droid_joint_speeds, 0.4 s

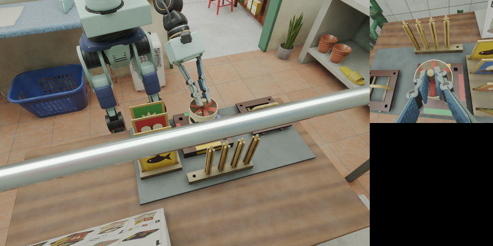R joints -56 41 -40 127 -17 -22 -134, 570 154 976, 68 6 -73, 9 -100 0, 14. Torso joints 442. Camera 978 -85 1434, -58 26 -77, 42 91 -1

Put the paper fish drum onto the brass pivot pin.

[0.00, 0.02, 0.00, 0.00, 0.01, -0.02, 0.00, 1.00, 0.000]
